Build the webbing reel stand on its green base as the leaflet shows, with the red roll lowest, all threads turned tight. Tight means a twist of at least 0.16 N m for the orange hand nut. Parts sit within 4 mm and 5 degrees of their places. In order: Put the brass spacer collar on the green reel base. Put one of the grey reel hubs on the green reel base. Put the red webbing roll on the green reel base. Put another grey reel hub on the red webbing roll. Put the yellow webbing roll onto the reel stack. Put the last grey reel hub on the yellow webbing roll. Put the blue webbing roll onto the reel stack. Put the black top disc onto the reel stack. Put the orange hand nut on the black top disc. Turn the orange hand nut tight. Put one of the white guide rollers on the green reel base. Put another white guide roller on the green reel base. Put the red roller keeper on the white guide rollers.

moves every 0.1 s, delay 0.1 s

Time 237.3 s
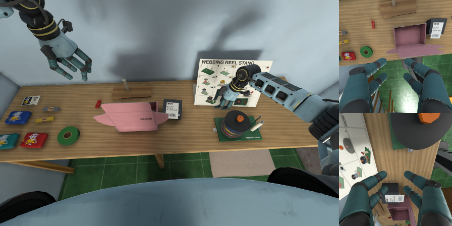C560 R566654352479598502488500401035t519475631i519525631m481525631r481475631e606578282 L422586339500600500600500491036t518526631i519474631m481474631r481526631e389524270

R448502518501524503500
R454502516501521503500
R462502512501517502500
R476501507501511502500
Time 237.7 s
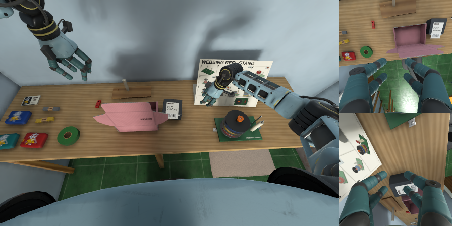C560 R549655359478597508463499407035t519475631i519525631m481525631r481475631e598582288 L422586339500600500600500491036t518526631i519474631m481474631r481526631e389524270

hold
R496499500
hold
hold
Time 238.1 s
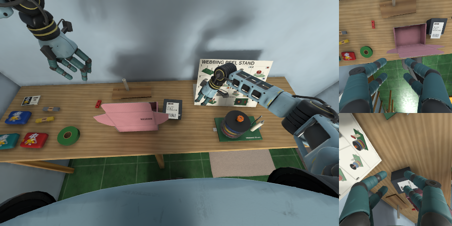C560 R545655360477597511456500410035t519475631i519525631m481525631r481475631e595583290 L422586339500600500600500491036t518526631i519474631m481474631r481526631e389524270

hold
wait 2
R502500498 L501499499
hold
hold
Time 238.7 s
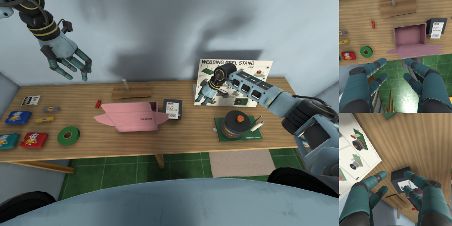C560 R545655360477597511456500410035t519475631i519525631m481525631r481475631e595583290 L422586339500600500600500491036t518526631i519474631m481474631r481526631e389524270

hold
hold
hold
B501505500
B503513500
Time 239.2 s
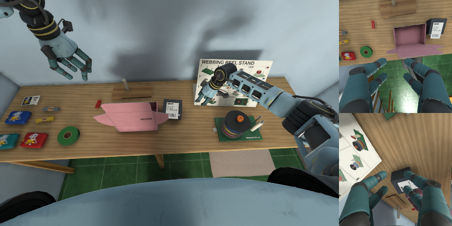C560 R545655360477597511456500410035t519475631i519525631m481525631r481475631e595583289 L422586339500600500600500491036t518526631i519474631m481474631r481526631e389524270

B505523500
L495501499 B507531500
B508540500
B510547501
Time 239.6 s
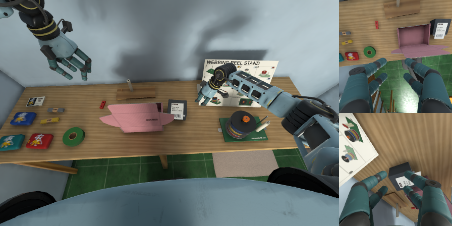C560 R544655361477597511456499410035t519475631i519525631m481525631r481475631e595583290 L422586340500600500600500491036t518526631i519474631m481474631r481526631e390524270

B511553501
B512557500
B513561500
B513562500
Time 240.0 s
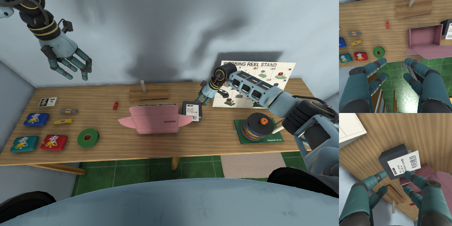C560 R545655360477597511456500410035t519475631i519525631m481525631r481475631e598583289 L423586339500600500600500491036t518526631i519474631m481474631r481526631e392524270

B513562501
B513561501
B513559500
B512555500
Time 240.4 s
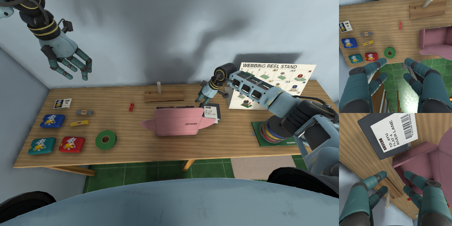C560 R545655360477597511456500410035t519475631i519525631m481525631r481475631e599583289 L423586339500600500600500491036t518526631i519474631m481474631r481526631e393524270

B511550500
B509543500
B507535500
B506526501
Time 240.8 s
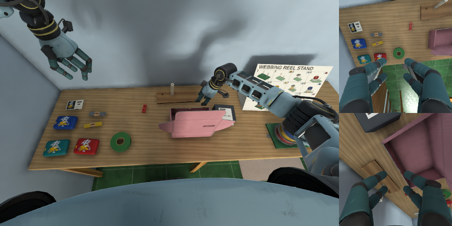C560 R546655360477597511456500410035t519475631i519525631m481525631r481475631e598583289 L423586339500600500600500491036t518526631i519474631m481474631r481526631e393524270

B504517501
B502508500
B504505500
B512508500
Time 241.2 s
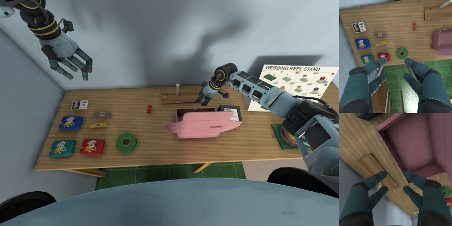C560 R546655360477597511456500410035t519475631i519525631m481525631r481475631e597583289 L423586339500600500600500491036t518526631i519474631m481474631r481526631e391524270

B523514500
B533521500
B540526501
B545530501
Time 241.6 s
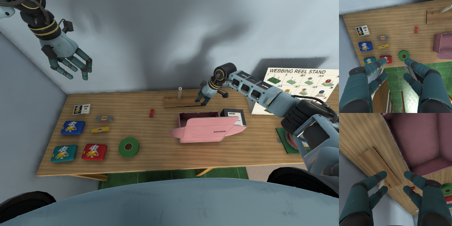C560 R544655362476597511456500410035t519475631i519525631m481525631r481475631e594584290 L422586340499600500600501491036t518526631i519474631m481474631r481526631e389524271

B548531501
B547530501
B543527501
B537524501
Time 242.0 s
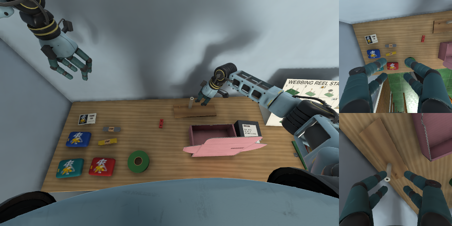C560 R546655360477597511456500410035t519475631i519525631m481525631r481475631e598583286 L423587339500600500600500491036t518526631i519474631m481474631r481526631e392524267

B530520500
B521514500
B511507500
hold
